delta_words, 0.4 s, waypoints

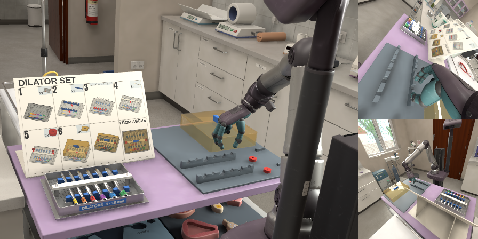R 215 604 1351, 0 100 1, -98 0 -21, 33, tips 15 23 124, 23 70 125, 6 71 125, -10 40 66, -21 39 60. Base. Camera 679, 3 36 93, 100 -8 0

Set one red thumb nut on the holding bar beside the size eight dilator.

R right 94 down 16 away 24 ccw 15 open 1t500500500i500500501m500500500r500500500l500500500 B500500500
